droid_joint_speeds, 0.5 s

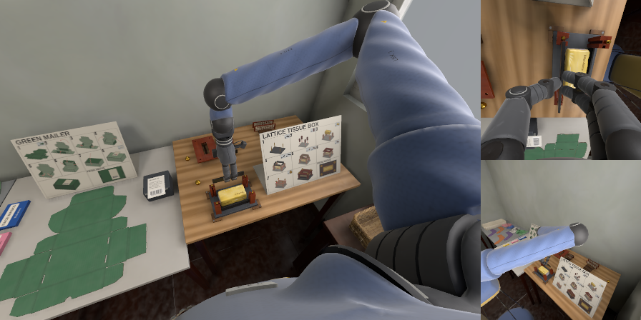R joints 102 35 -113 123 -72 3 -4, 592 -137 969, -6 0 -100, -100 0 6, 0, tips 0 -11 175, 15 11 177, -15 11 177. Torso joints 774. Base. Head -19 48. Camera 131 -32 1588, 63 -22 -75, -33 -94 0

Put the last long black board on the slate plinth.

[-0.03, -0.05, -0.05, -0.02, 0.00, -0.05, 0.02, 1.00, 0.000, 0.000, 0.000, 0.000, 0.000, 0.000, 0.000, 0.000, 0.000, 0.000, 0.000, 0.000, 0.000, 0.00, 0.00]
